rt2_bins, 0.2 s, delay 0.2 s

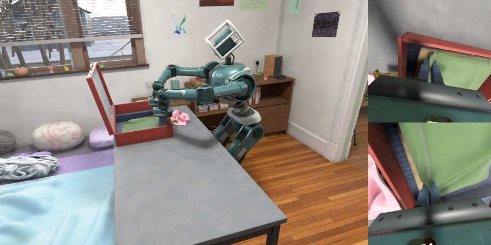R 525 -109 59, 17 -1 -98, 99 0 17, 7. L 526 105 60, 18 0 -98, 98 -2 18, 8. Base. Camera 742 1424 666, -24 -88 -40, -96 29 -5

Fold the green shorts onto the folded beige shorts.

0 127 127 128 128 132 128 177 126 128 128 128 132 128 203 128 128 128
